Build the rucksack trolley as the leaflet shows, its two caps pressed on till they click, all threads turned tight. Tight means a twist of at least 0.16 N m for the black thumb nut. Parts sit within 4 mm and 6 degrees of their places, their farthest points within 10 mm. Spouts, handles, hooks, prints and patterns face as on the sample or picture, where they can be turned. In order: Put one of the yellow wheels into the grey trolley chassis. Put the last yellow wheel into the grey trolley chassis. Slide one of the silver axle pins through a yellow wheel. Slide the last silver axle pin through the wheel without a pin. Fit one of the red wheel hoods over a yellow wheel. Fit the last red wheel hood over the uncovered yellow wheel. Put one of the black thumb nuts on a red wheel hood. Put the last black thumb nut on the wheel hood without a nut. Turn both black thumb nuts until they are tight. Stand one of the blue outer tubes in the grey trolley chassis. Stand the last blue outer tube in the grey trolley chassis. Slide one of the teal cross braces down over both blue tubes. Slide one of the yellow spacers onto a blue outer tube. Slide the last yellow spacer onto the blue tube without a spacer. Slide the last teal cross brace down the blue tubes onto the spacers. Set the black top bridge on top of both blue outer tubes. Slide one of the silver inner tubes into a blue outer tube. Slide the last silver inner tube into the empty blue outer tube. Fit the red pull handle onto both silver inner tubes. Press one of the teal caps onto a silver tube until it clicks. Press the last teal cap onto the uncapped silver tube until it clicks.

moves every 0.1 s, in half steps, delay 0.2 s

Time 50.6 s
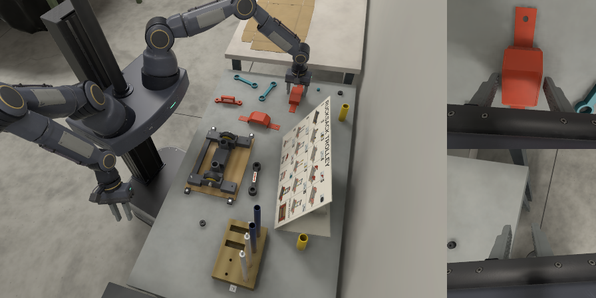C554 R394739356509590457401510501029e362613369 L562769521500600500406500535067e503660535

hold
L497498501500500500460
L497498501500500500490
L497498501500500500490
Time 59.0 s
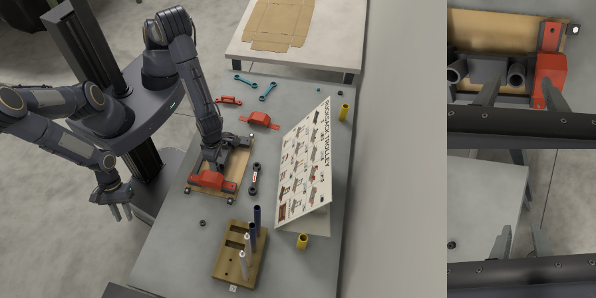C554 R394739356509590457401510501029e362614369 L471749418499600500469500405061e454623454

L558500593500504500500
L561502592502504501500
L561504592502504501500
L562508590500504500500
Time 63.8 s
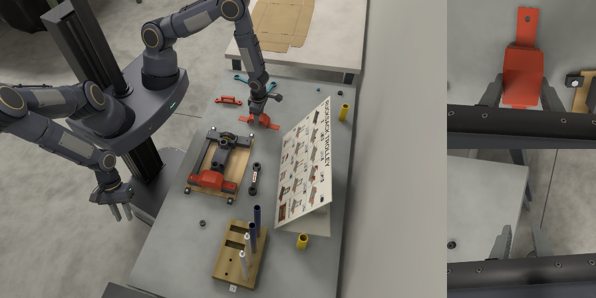C554 R394739356509590457401510501029e362614369 L515769485500600500460500408050e495635497

R574528513512494508500e567528478 L474446480500498500500
R588532518515492510500 L453442465502496501500
R596534520520490510500 L435442451504494502500
R597536520522488509500 L425446444504492502500
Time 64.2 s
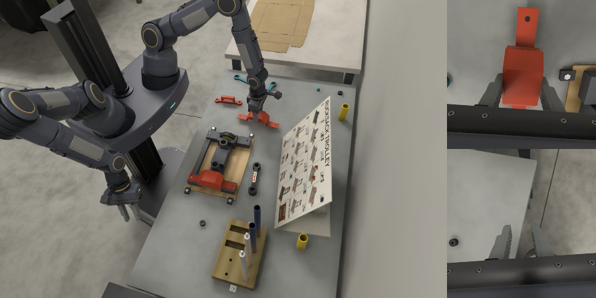C554 R405743357506592461400506499036e374619365 L512761482500600500461500408050e490626494

R600536520525488508500e578534493 L416456444502492501500
R598536519525488508500e564546488 L412468444500492500500
R597536516524486506500e550558481 L412490444498492499500
R596538515524486506500e540570473 L416510444496492498500
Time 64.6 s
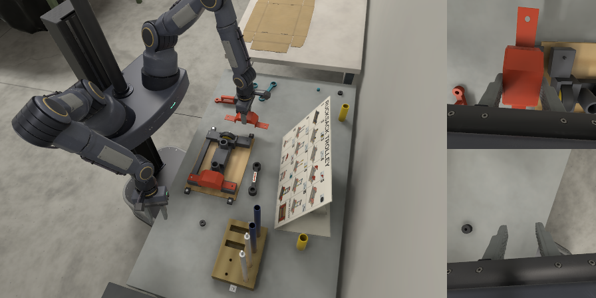C554 R425751361502597477400500491041e390625364 L496751471499600502465501406050e477616483

R595540512523488503500 L436526458
R591542511521490502500 L458530472498498499500
R572540508518492500500 L480522487
R551534506512494499500
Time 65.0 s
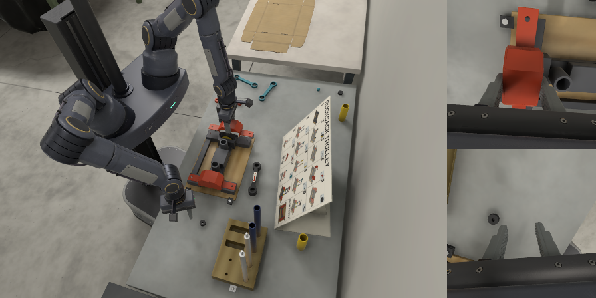C554 R445759363500600493402499482041e398641359 L482754461501600500469501405050e470619470

R526522502
hold
hold
hold
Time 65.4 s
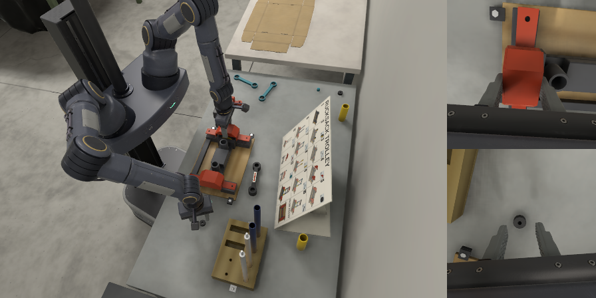C554 R454765364500600501402500479041e401649357 L480756460501600500470500405050e470620469

hold
L501502503499498502500
L503506504
L503510504
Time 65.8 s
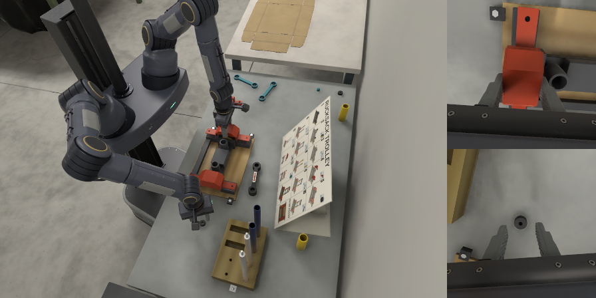C554 R454765364500600500402500479041e402649357 L480756460501600500470500405050e470620469

L501512503
L499512502
L499514502
L499512502
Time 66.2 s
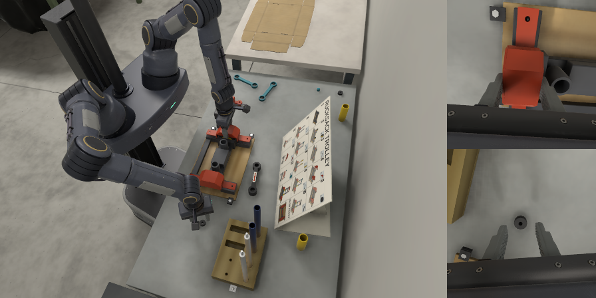C554 R454765364500600500402500479041e401649357 L480758460500600500470500404050e472622469

L499508502
hold
hold
hold
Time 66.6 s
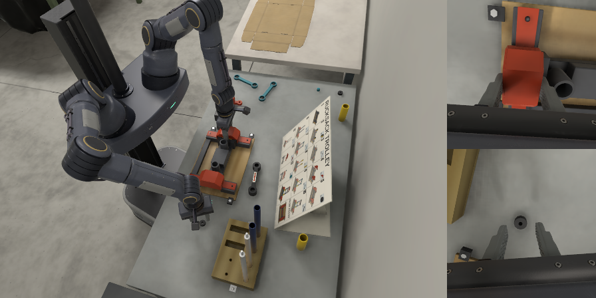C554 R454765364500600500402500479041e401649357 L480760460500600500471500404050e473624468

hold
L499500502500500500511
hold
hold
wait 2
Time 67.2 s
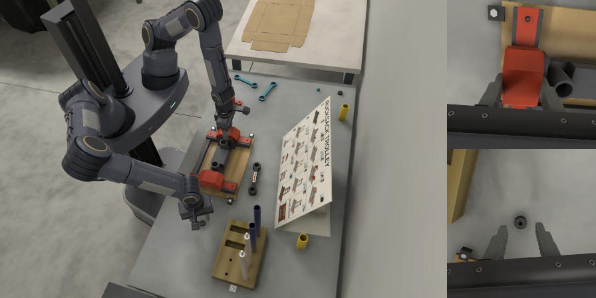C554 R454765364500600500402500479041e401649357 L480760460500600500470500404061e473624468

hold
R500518504
R502536505
R502544505
R501538503
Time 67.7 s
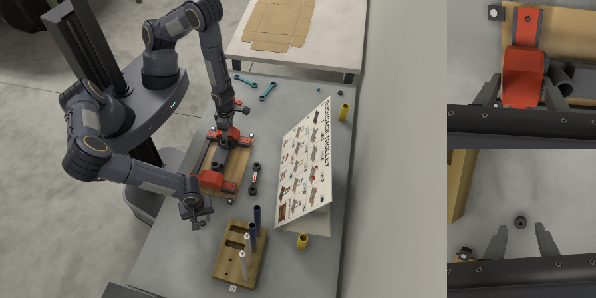C554 R454768364500600500402500478041e403652357 L480760460500600500470500404061e473624468

R499522502498498499500
hold
R499498502
hold
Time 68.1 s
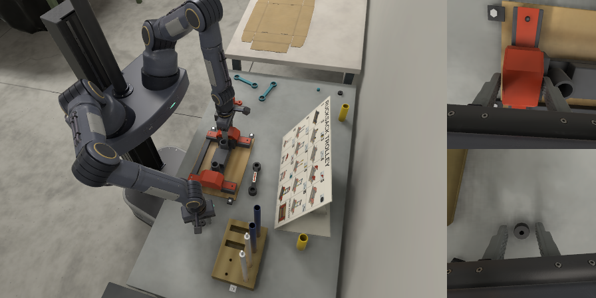C554 R455774365500600500403500478041e405655357 L480760460500600500470500404061e473624468

R499498502500500500460
R499498502500500500460
R499498502500500500460
hold
R499498502500500500465
hold
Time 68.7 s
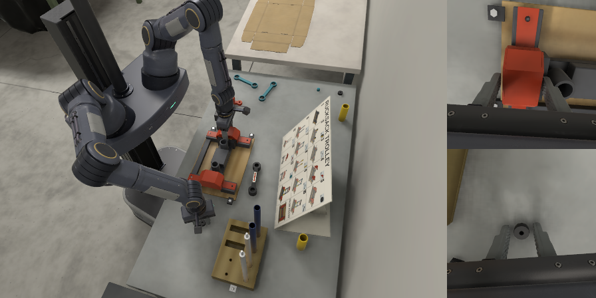C554 R455774365500600500403500478023e405656357 L480760460500600500470500404061e473624468

hold
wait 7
R499470506500498500500 L499474502
R495442515500492500500 L501452503
R485420537500480500500 L509442505498502499500
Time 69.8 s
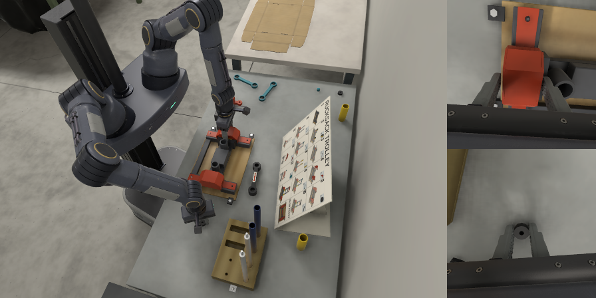C554 R455774365500600500403500478022e405656357 L480760460500600500470500404061e473624468

R476420560502468501500 L524448510498504499500
R471428575501460503500 L554454518497506496500
R469440583501458503500 L580460527496508494500
R469456587502460501500 L595468535497510492500e534490569
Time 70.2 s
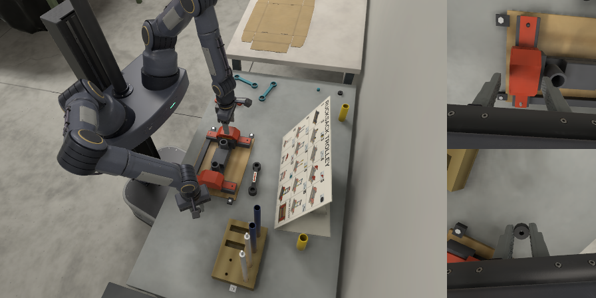C554 R451757375500600500409500458022e400641359 L486748462501600499468499405061e471614477

R472464591502460501500 L602474538497512492500e538498571
R472478594500460500500 L603482541497514492500
R478492596500460500500 L600486542496514491500
R484518593500462500500 L599488544496512491500
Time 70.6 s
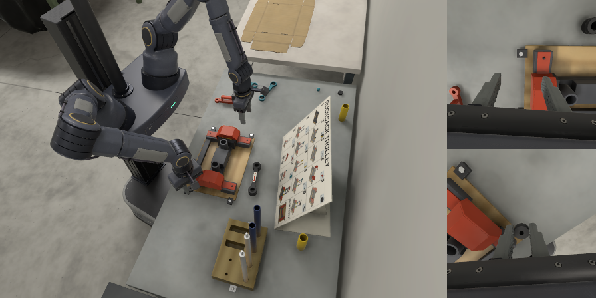C554 R445750393499600500425500434022e402633364 L506743469506600496460499408061e478613492

R492542586500464500500 L599488544496510494500
R497556559501472498500 L583488536497508496500
R498556535501482498500 L562488527497506496500
R498534513 L533490515
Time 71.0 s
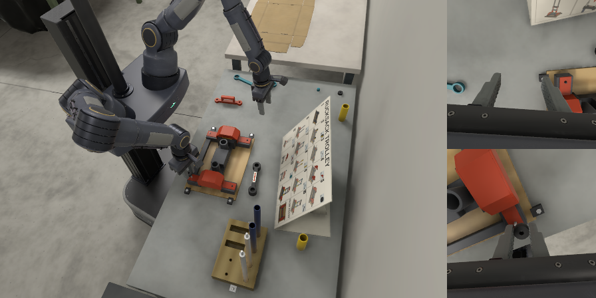C554 R443757410499600500443500418022e414638369 L526741478510599493453498412061e485616504

R498512504
R498500499500500500500
hold
hold
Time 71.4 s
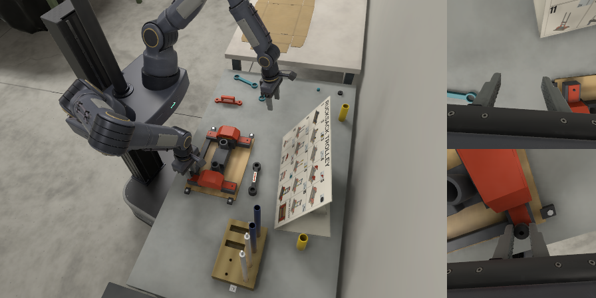C554 R443761411500600500446500416022e417642369 L530739479511599492452498412061e486616507

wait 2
R498498499
L498500499
R498500499
L498498499
hold
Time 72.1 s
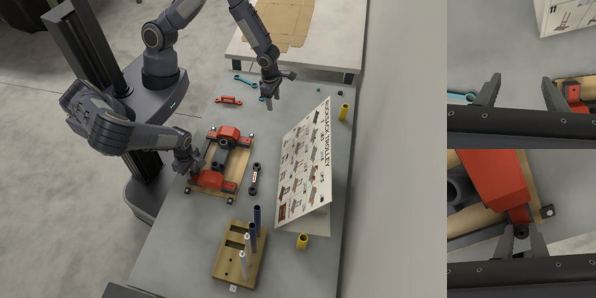C554 R443761411499600500446500416022e417642369 L530740479511599492452498412061e486616507

hold
R496500500498500499500
R496502500
R497506501
R498508499
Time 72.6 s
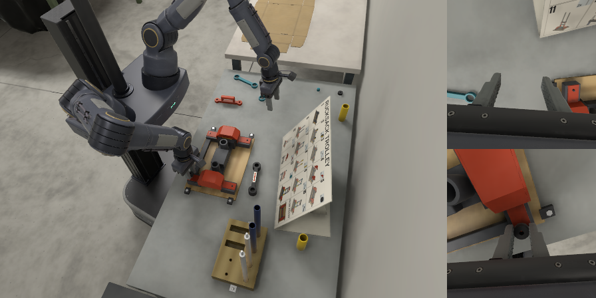C554 R442762411500600500446499416022e417642369 L530740479511599492452498412061e486616506

R498508499
R497508501501500498500
hold
hold
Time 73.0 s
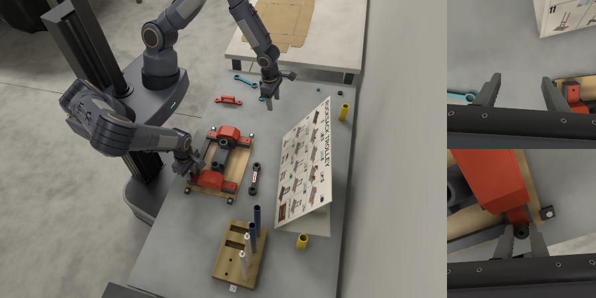C554 R443764411500600500446500416022e418643369 L530740479511599492452498412061e486616506

hold
R497498501500546500500
R497498501500592500500
R497498501500616500500
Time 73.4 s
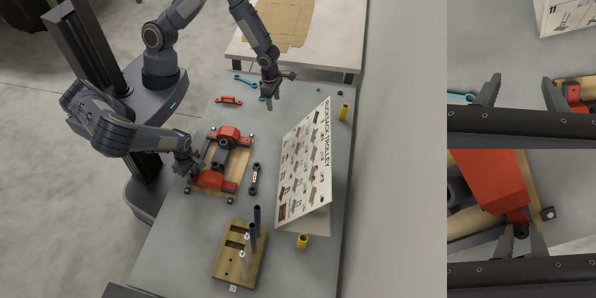C554 R443764411500600500438500422022e418644369 L530740479511599492452498412061e486616506

R497498501500616500500e492512489
R497498501501616498500
R497498501501616498500
R497498501501618498500e493512492
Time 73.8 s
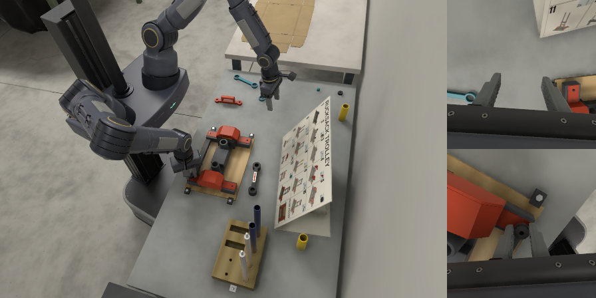C554 R443764411500600500402500481022e417645368 L530740479511599492452498412061e486616506

R499498502501610498500
R499498502501570498500
hold
hold
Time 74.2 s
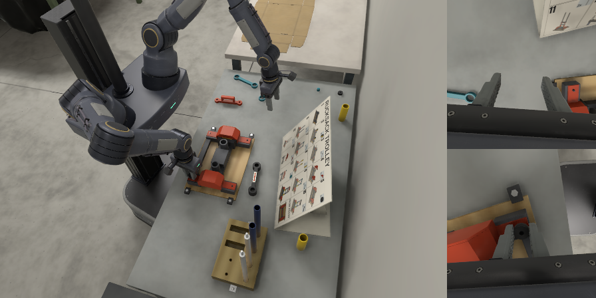C554 R442764411500600500419500559022e415647366 L530740479511599492452498412061e486616506

R499498502500500500500
hold
hold
R499498502499500497511
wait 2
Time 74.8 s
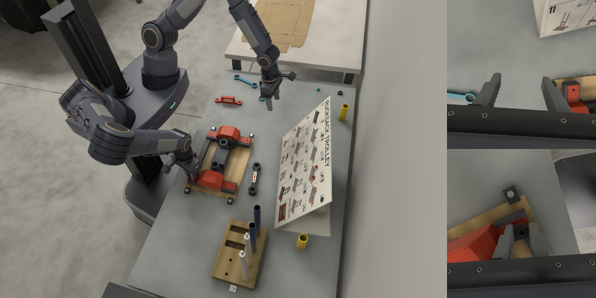C554 R442764411500600500420500560022e415647366 L530740479511599492452498412061e486616506

R499498502500500500500
hold
hold
R498500499
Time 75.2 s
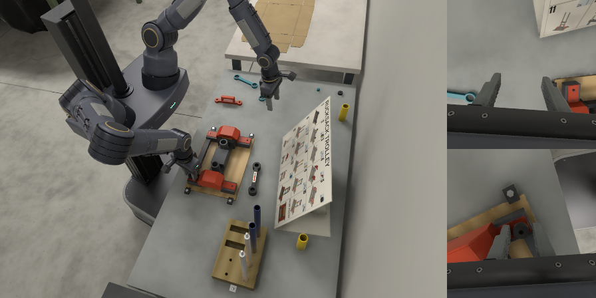C554 R443764411500600500420500560033e416647366 L530740479511599492452498412061e486616506

hold
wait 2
R497480501
R497458501498498499500
R498440499499488497500e473454500
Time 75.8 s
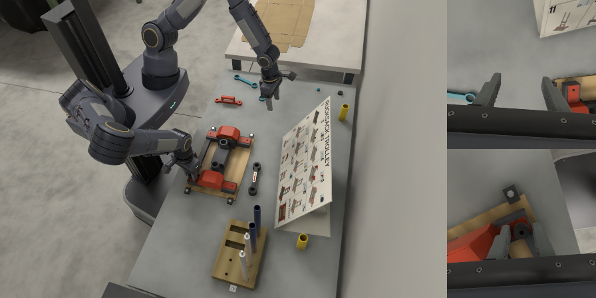C554 R442764411500600500420500560033e415646366 L530740479511599492452498412061e486617506

R500434496499476497500e465452498
R500434491499472497500
R500436487496470498500
R500448487498476499500
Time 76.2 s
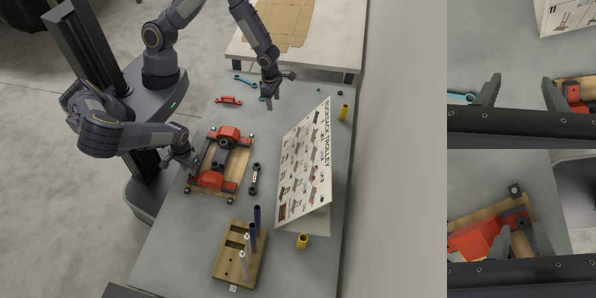C554 R443751410502600499414502551033e408636366 L530740479511599492452498412061e486616506

R498456490498482499500
R498474495500490500500
hold
R500498500
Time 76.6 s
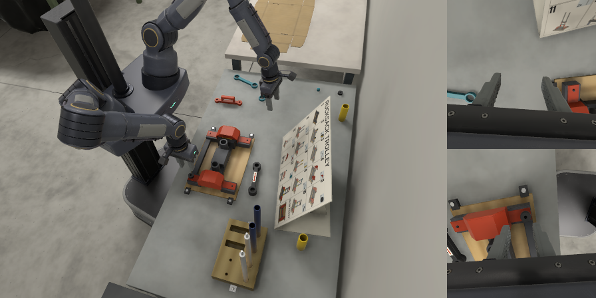C554 R443741408503600498407503537033e403628367 L530740479511599492452498412061e486616506

hold
B501500500
B506504500
B516512500
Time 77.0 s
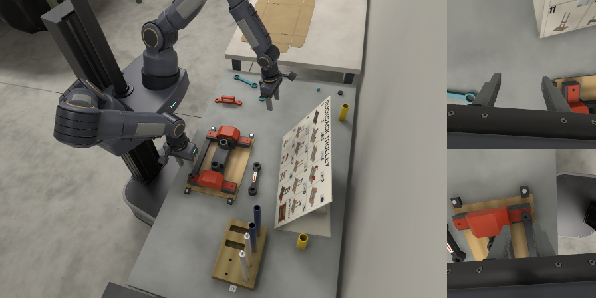C554 R443741408503600498407503537033e402628367 L530740479511599492452498412061e486616506

B528522500
B539530500
B546535500
B549537500
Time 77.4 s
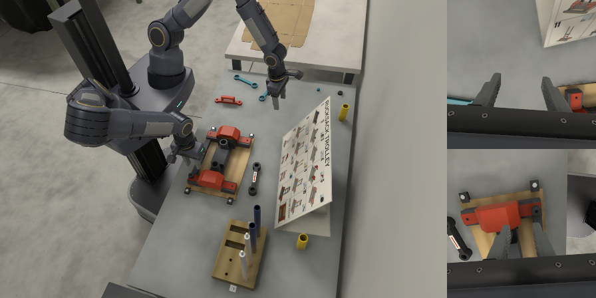C554 R455741409503600498407503537033e415629368 L543739480511599492452499412061e499617507

B551538500
B548536500
B543533499
B534526499
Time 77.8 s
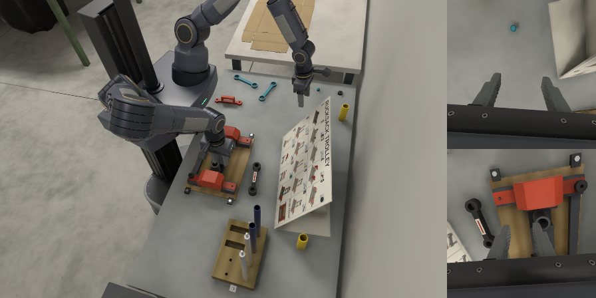C554 R481741411502600498407503537033e440629370 L568740482511599492452498412061e524616509

B524518500
B512509501
hold
hold
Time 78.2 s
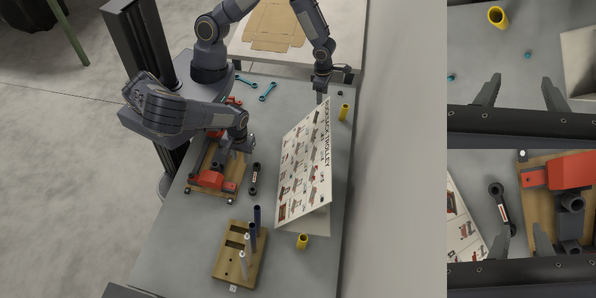C554 R495741412502600498407503537033e454628371 L582740483511599492452498412061e537616511

hold
hold
hold
hold
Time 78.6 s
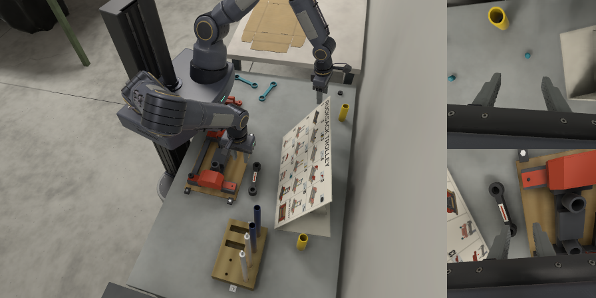C554 R494741412503600498407503537033e453628371 L581739483511599492452498412061e537616511

hold
L513510518500500500480
L532522539502502501500
L550534561503502504500
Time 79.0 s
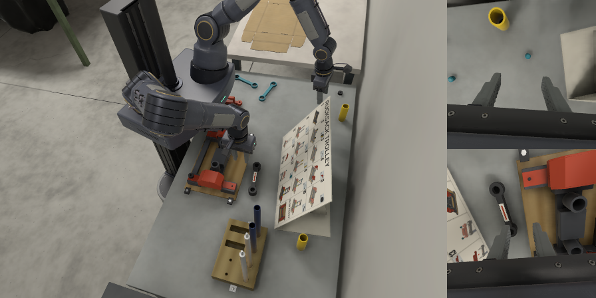C554 R494741412503600498407503537033e454628371 L581740483511599492452498412061e537616511

L559538573504502506500
L566538583504504506500
L567534584504504505500
L565534585504504505500
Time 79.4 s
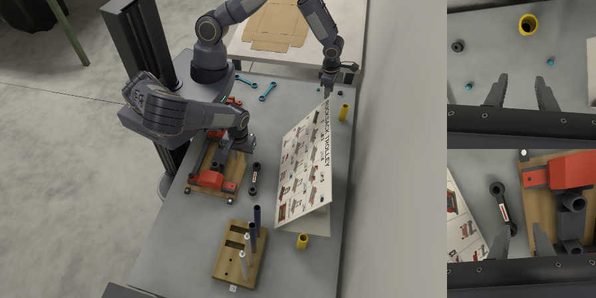C554 R494741412503600498407503537033e454628371 L594748498507600495450499413041e545627519

L562536581506504505500
L563542579505504507500
L559548573504504506500
L545552557503502504500
